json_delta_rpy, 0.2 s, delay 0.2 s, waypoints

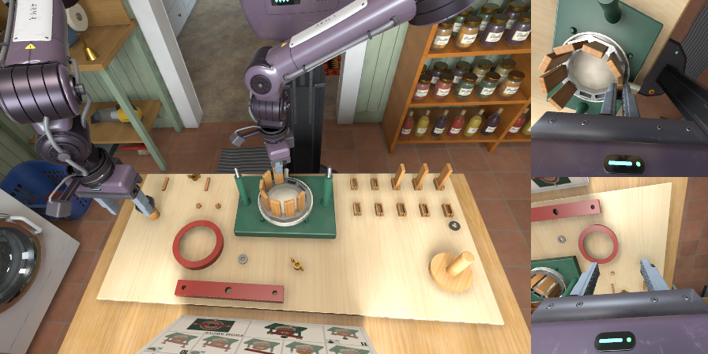R 546 -360 244, 0 0 -100, -4 -100 0, 65. L 350 -69 134, -1 0 -100, -95 -30 0, 8. Base. Camera 832 -1 728, -60 -13 -79, -7 99 -11

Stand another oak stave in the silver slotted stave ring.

{"right": {"position": {"x": 0.1, "y": 0.5, "z": 0.0}, "rotation": {"roll": 0.1, "pitch": 0.0, "yaw": 0.2}}, "left": {"position": {"x": -0.3, "y": 0.6, "z": -4.5}, "rotation": {"roll": 0.2, "pitch": -0.2, "yaw": 0.4}, "grip": 0.20}, "base": {"forward": -0.4, "left": 0.1, "turn_left": 0.0}}
